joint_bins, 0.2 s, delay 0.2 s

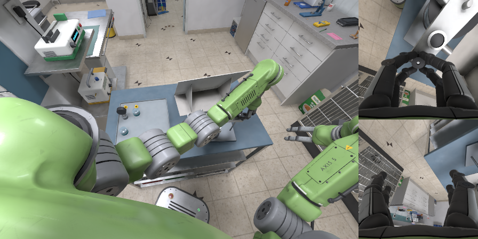R joints 20 -26 87 75 125 142 14, 494 -351 280, 41 -15 -90, 3 99 -15, 126, tips 18 -74 147, 18 74 147, -18 74 147, -18 -74 147. L joints -31 46 18 49 119 149 31, 585 -101 192, 0 0 -100, 49 87 0, 2, tips 19 9 146, 18 -10 146, -18 -9 146, -18 10 146. Torso joints 778. Base. Head 23 57. Camera 99 26 761, 50 21 -84, 39 -92 0

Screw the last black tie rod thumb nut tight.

128 128 128 128 128 128 128 255 128 128 128 128 128 128 128 128 128 128 128 128 128 124 141 115 134 121 52 4 128 129 128 128 128 128 128 128 128 128 128 128 128 128 128 128 128 128
